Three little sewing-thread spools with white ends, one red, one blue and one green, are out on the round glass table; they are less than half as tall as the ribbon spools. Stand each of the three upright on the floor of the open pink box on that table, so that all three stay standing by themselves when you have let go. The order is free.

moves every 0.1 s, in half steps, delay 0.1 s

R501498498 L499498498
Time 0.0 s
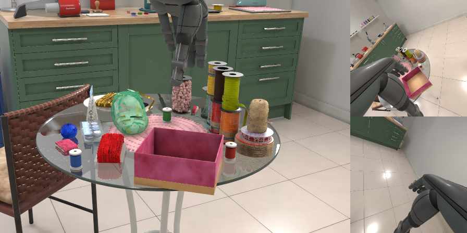C521 R769532430500600500530500596114t518487647i525624648m505625649r485625645l467623622e754513328 L507543421500600500470500405114t518513647i525376648m505376649r485375645l467377622e436446356

R501504498 L499502498e500506500
R501516498e499518504 L499514498e500520500
R499534498e498536501 L499532496e499542496
R501552496e496552501 L499552496e496578484
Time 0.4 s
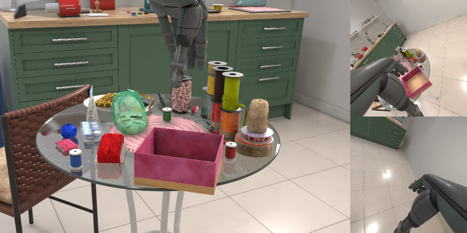C521 R769534430500600500530500596114t518487647i525624648m505625649r485625645l467623622e754515328 L507545421500600500470500405114t518513647i525376648m505376649r485375645l467377622e436449356

R501562498e496560501 L499562498e495598478
R501560498e498558501 L501560498e497584487
R499556498e497558503 L501556498e499570496
R501554498e499558504 L501554498e500560500
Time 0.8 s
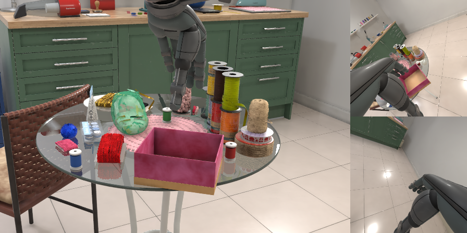C521 R769543430500600500530500596114t518487647i525624648m505625649r485625645l467623622e754522328 L507554421500600500470500404114t518513647i525376648m505376649r485375645l467377622e436460353

R501552498e499556504 L501550498e502546507
R501540498e503548505 L499538498e506512524
L499522496e506496522
hold
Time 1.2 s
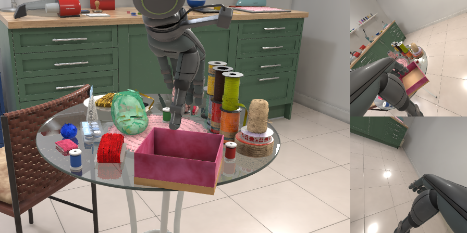C521 R769552430500600500530500596114t518487647i525624648m505625649r485625645l467623622e754532328 L507563421500600500470500404114t518513647i525376648m505376649r485375645l467377622e436466355

hold
R499500496
hold
hold
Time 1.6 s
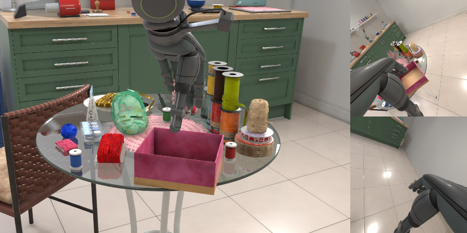C521 R769552430500600500530500596114t518487647i525624648m505625649r485625645l467623622e754533328 L507563421500600500470500405114t518513647i525376648m505376649r485375645l467377622e436466356

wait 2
Lr500503501
Li502500500m501500500r500529500l501512505
Li503500500m502500500r501564480l505547505
Lm502500500r503567449l508572479
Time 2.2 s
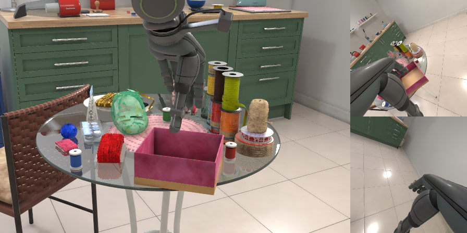C521 R769552430500600500530500596114t518487647i525624648m505625649r485625645l467623622e754533328 L507563421500600500470500405114t518513647i526376649m505376649r485397645l467387627e436466356

Lr503541442l507557448
Lm501500500r502512462l503524450
Ll500500475
Ll500498493
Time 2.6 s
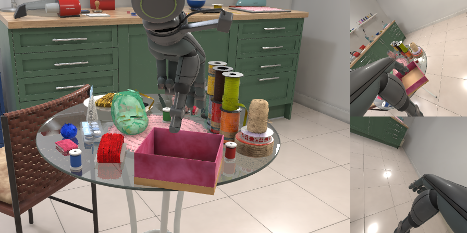C521 R769552430500600500530500596114t518487647i525624648m505625649r485625645l467623622e754533328 L507563421500600500470500404114t518513647i528376648m507376649r488453584l475455577e436466356

L496498501t500498501i500505501m500502500r500499496l500500495
L483502508500496500500t500495501i500508501m500506500r500499496
L468508518502492501500t500492501i500510500m500509500
L446518533502486501500t500490501i500509500m500510500
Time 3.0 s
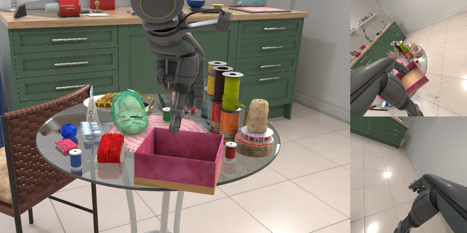C521 R769552430500600500530500596114t518487647i525624648m505625649r485625645l467623622e754533328 L507563421500600500471500404113t518511647i528382650m507378649r488452580l474454571e436465356

L425528548502480501500t500491500i500509500m500510500
L406536560502476499500i500510500m500510500
L393542569504474499500i500511500m500510500
L385546573504472501500t500498499i500510500m500510500
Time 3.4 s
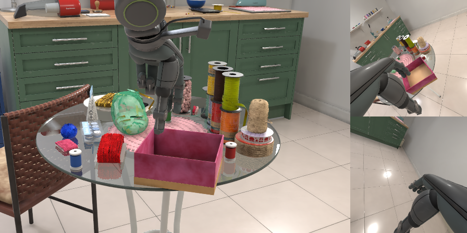C521 R769552430500600500530500596114t518487647i525624648m505625649r485625645l467623622e754533328 L494568430500600500482501402086t518499649i528396649m507393649r488452579l474454571e436470354

L385548575504472501500t500494500i500510500m500511500
L385550575504472501500t500491500i500510500m500511500
L385550575504474501500t500490500i500511500m500511500
L385552575504474501500t500489500i500505500m500505500
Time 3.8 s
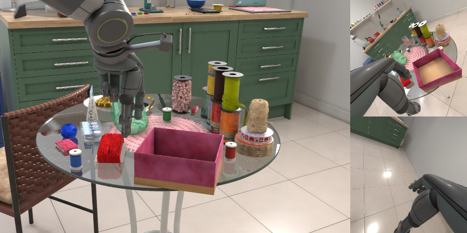C521 R769552430500600500530500596114t518487647i525624648m505625649r485625645l467623622e754533328 L475576443500600502497502400065t518492648i528410649m507408649r488452579l474454571e436485350

L387552574504474501500t500489500i500504500m500505500
L392552573504474501500t500489500m500504500
L400552567506474502500t500499500m500501500
L414552558504478501500t500492499i500505499m500505499r500500498l501499499
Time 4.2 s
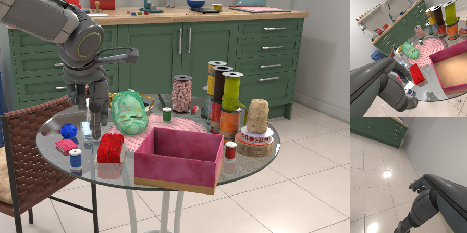C521 R769552430500600500530500596114t518487647i525624648m505625649r485625645l467623622e754533328 L457585455500600503511503401045t518478648i528416649m507414649r488452579l474454571e439501351

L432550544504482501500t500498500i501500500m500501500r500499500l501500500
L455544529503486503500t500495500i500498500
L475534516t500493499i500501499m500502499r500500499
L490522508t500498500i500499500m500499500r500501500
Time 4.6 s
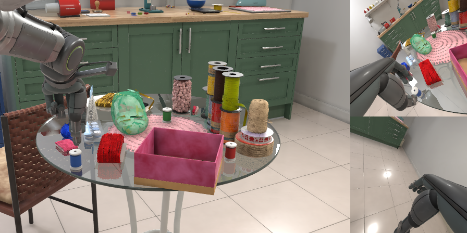C521 R769552430500600500530500596114t518487647i525624648m505625649r485625645l467623622e754533328 L447592462500600504520504402041t518475648i528416649m507416649r488452578l475454570e443510354

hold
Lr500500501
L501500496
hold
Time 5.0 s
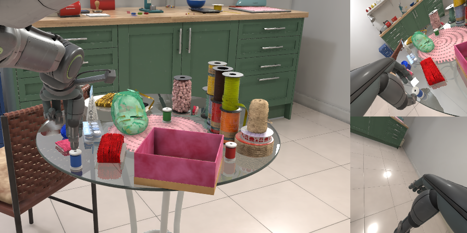C521 R769552430500600500530500596114t518487647i525624648m505625649r485625645l467623622e754533328 L445595463499600505522505403039t518473648i528416649m507415649r488453579l475454571e444514354

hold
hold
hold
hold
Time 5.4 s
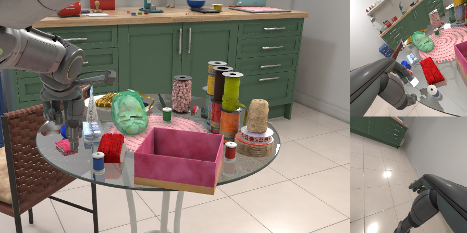C521 R769552430500600500530500596114t518487647i525624648m505625649r485625645l467623622e754533328 L445596463499600505522505403040t518473648i528416649m507415649r488452579l475454571e444514354

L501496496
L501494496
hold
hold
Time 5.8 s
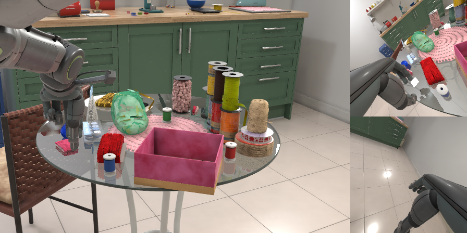C521 R769552430500600500530500596114t518487647i525624648m505625649r485625645l467623622e754533328 L445595463499600505522505403040t518473648i528416649m507415649r488452579l475454571e444514354

hold
hold
L503492497500506500500
L505486497502512499500
L507484496504522499500
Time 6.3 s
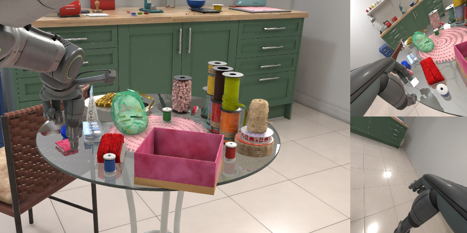C521 R769552430500600500530500596114t518487647i525624648m505625649r485625645l467623622e754533328 L446595463499600505520505402040t518473648i528416649m507415649r488452579l475454571e444513354

L508484494504530499500
L510486492506538500500
L510488492506542500500
L510490492508542500500
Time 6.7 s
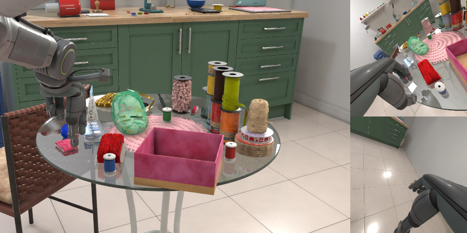C521 R769552430500600500530500596114t518487647i525624648m505625649r485625645l467623622e754533328 L447593462500600508503508400040t518473648i528416649m507415649r488452579l475454571e442510353

L512490493508542500500
L514490493508542500500
L514492493508542500500
L516492494508544500500
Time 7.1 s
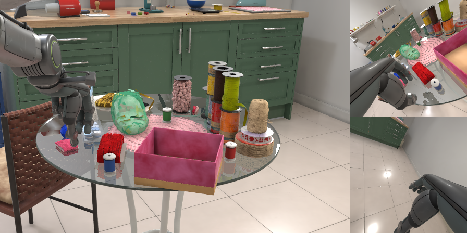C521 R769552430500600500530500596114t518487647i525624648m505625649r485625645l467623622e754533328 L449592461502599511480511403040t518473648i528416649m507415649r488452579l475454571e442508353

L519492492508546500500
L521492491508548500500
L521494491510550501500
L519494491511550499500
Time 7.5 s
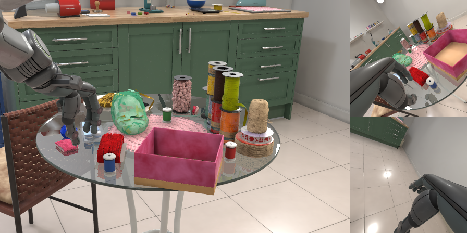C521 R769552430500600500530500596114t518487647i525624648m505625649r485625645l467623622e754533328 L452591461505599514456515411040t518473648i528416649m507415649r488452579l475454571e442509354

L521496491509550498500
L520496493509550498500
L521496491508550500500
L521496491508550500500
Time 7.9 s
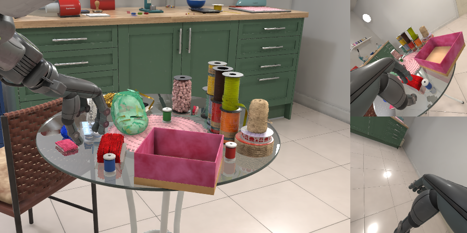C521 R769552430500600500530500596114t518487647i525624648m505625649r485625645l467623622e754533328 L455591460510598517434520428040t518473648i528416649m507415649r488452579l475454571e444512358

L521498491508550500500
L519498491508550500500
L519500492508550500500
L519502492508550500500
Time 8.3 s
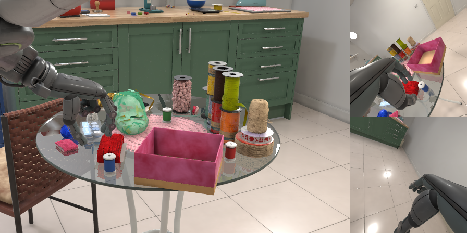C521 R769552430500600500530500596114t518487647i525624648m505625649r485625645l467623622e754533328 L458591459514597519418522447040t518473648i528416649m507415649r488452579l475454571e446515363

L519502492508550500500
L517502492506550500500
L516504494506548502500
L514506493506546502500
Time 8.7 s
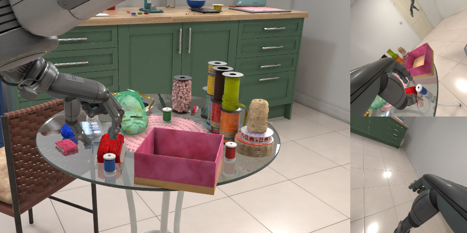C521 R769552430500600500530500596114t518487647i525624648m505625649r485625645l467623622e754533328 L462592458520596519406524476040t518473648i528416649m507415649r488452579l475454571e452520373

L512508495506540502500
L510510494504534501500
L507514496502524501500
L505514497502518501500
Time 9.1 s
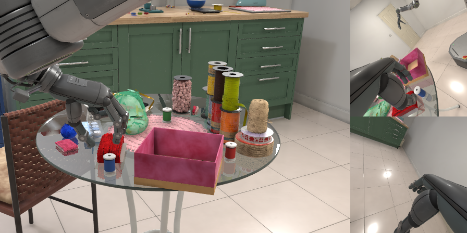C521 R769552430500600500530500596114t518487647i525624648m505625649r485625645l467623622e754533328 L463593457523596517403524496040t518473648i528416649m507415649r488452579l475454571e456522379

L503510497
L503506497
hold
hold
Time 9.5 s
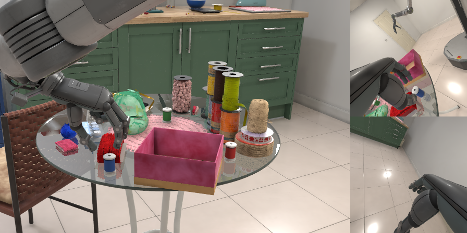C521 R769552430500600500530500596114t518487647i525624648m505625649r485625645l467623622e754533328 L464596457525596516403524504040t518473648i528416649m507415649r488452579l475454571e459524384

hold
L507510504
L513524507
L513540506
L508548502
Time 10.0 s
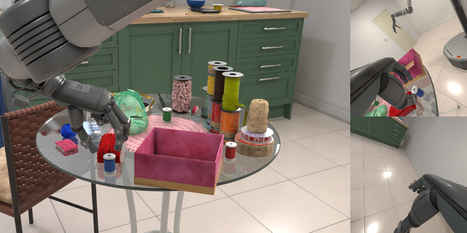C521 R769552430500600500530500596114t518487647i525624648m505625649r485625645l467623622e754533328 L465598458525596516403524504040t518473648i528416649m507415649r488452579l475454571e461526386

L504542499
L502532499
L502520499
hold
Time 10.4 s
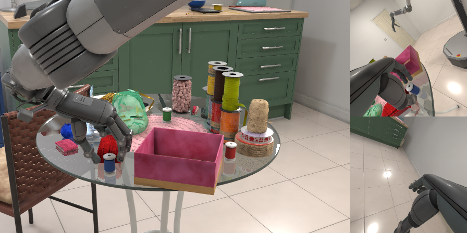C521 R769552430500600500530500596114t518487647i525624648m505625649r485625645l467623622e754533328 L465605458525595516403525504040t518473648i528416649m507415649r488452579l475454571e465528390

hold
hold
hold
L501500496t500498500i500502500m500501500
L501502496t500495500i500505500m500505500
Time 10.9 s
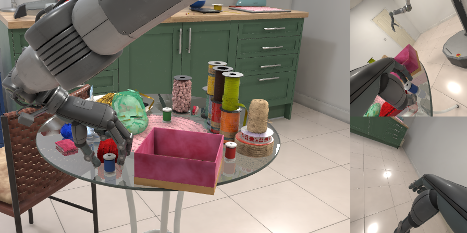C521 R769552430500600500530500596114t518487647i525624648m505625649r485625645l467623622e754533328 L465606458525596516403524504040t518473648i528416649m507415649r488452579l475454571e466528391

Lt500495500i500505500
L502502499t500495500i500505500m500505500
L502502499t500496500i500505500m500505500
Lt500496500i500505500m500505500
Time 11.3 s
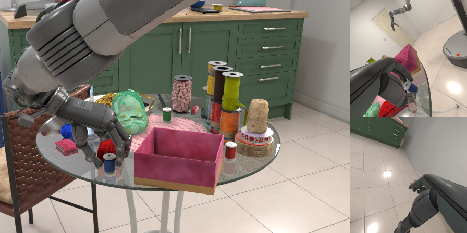C521 R769552430500600500530500596114t518487647i525624648m505625649r485625645l467623622e754533328 L465607458525596516403524504028t518467648i528422649m507421649r488452579l475454571e467528392

L501500496t499496500i500505500m500505500
L501500496t499496500i500505500m500505500
Lt500496500i500505500m500505500
L501496498t500495500i500505500m500505500
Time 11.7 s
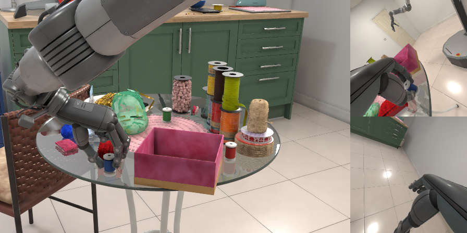C521 R769552430500600500530500596114t518487647i525624648m505625649r485625645l467623622e754533328 L465608458525596516403524504016t518462648i528428649m507428649r488452579l475454571e467529392

L501494498t500495500i500506500m500505500
L501490498t500500499i500504500m500505500
L503480497t500496498i499502499m500501499r500500499
L503466497t501490497i499502498m500501498r500499497l500499498
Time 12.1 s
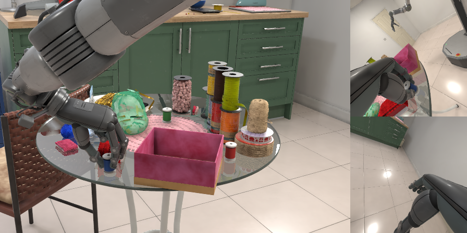C521 R769552430500600500530500596114t518487647i525624648m505625649r485625645l467623622e754533328 L465607458524596516403524504011t518461648i529433650m507433650r488452579l475454571e466528391

L509442496501500502500t501486496i499503498m500502498r500500496l501500497
L518420494501502504500t501488497m500504498r500500496l501500497
L537408491501504504500t501490497i499505498r500500497l501499497
L554406490500504506500r500500497l501499497
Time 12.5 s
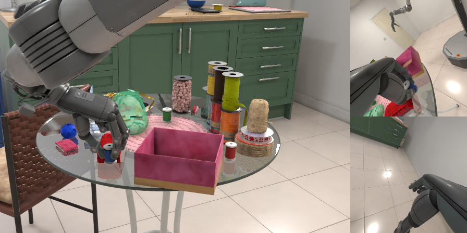C521 R769552430500600500530500596114t518487647i525624648m505625649r485625645l467623622e754533328 L467598458523596516403522504009t518458647i529432649m508431649r489452574l475453567e458525382

L574412486498506506500r500500497l500500497
L595422484498508508500r499500497l500500497
L615438481499508510500r499499497l500500497
L627462480499508510500
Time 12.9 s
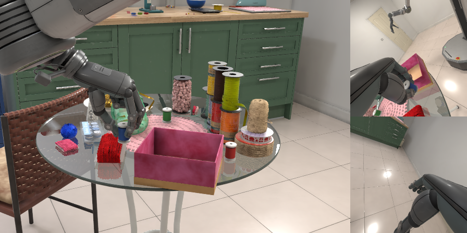C521 R769552430500600500530500596114t518487647i525624648m505625649r485625645l467623622e754533328 L478585456518597514402517508009t518458647i529432649m508431649r488452571l475453563e452519374

L629484480499508510500r500499498l500499498
L617502481500508508500
L595514486r500499498l500499499
L567520491499504502500
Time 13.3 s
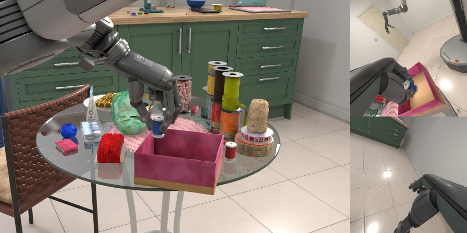C521 R769552430500600500530500596114t518487647i525624648m505625649r485625645l467623622e754533328 L496582454513598513401511511009t518458647i529432649m508431649r488451568l474452561e452521373

L541520494r500498499l500499499
L520514495
L507508496500500500500
hold
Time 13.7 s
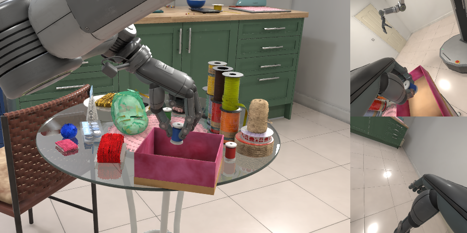C521 R769552430500600500530500596114t518487647i525624648m505625649r485625645l467623622e754533328 L504586453512598513401510513009t518458647i529432649m508431649r488449567l474451560e456527373

hold
hold
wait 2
L501512498
L499528498
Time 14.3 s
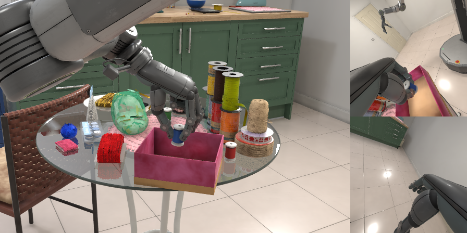C521 R769552430500600500530500596114t518487647i525624648m505625649r485625645l467623622e754533328 L505586453512598513401510513009t518458647i529432649m508431649r488449567l474451560e456527373

L498548499
L498562499
L501568498
L501568498
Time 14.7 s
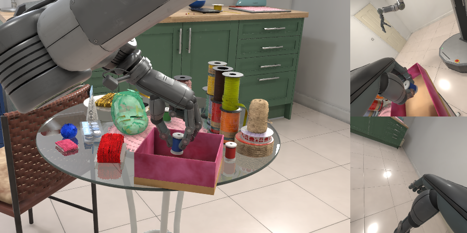C521 R769552430500600500530500596114t518487647i525624648m505625649r485625645l467623622e754533328 L504594453512598513401510513009t518458647i529432649m508431649r488449567l474451560e460534373

L501558498
L501548498
L501534498
L501524496
